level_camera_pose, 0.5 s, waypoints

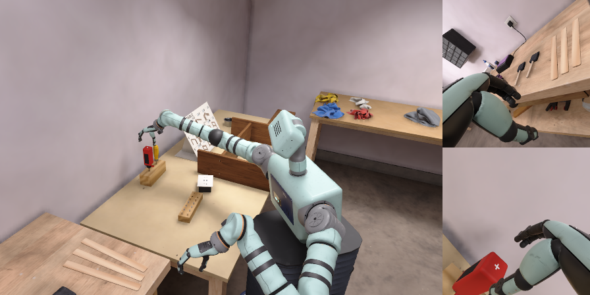R -380 806 1534, -15 99 3, -95 -15 26, 72, tips 13 -3 104, 17 82 105, 3 82 105. L -59 775 657, -24 97 -8, 92 26 28, 48, tips 12 -9 105, 17 -70 106, 4 -69 105. Base. Camera 1787, 2 47 88, 100 -4 0
R405702633485599503405485526072t500500500i500500500m500500500 L485694414476597492592526528048t500500500i500500500m500500500 B500500500

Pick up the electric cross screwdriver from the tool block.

R405705633t500501500i500499500 L485694414475597493592526528048
